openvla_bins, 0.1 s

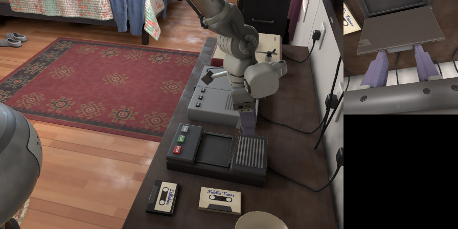R 196 22 794, 25 81 53, 27 -58 77, 47. Camera 645, -1 -80 -60

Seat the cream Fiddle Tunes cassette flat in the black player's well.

119 123 120 130 124 130 211
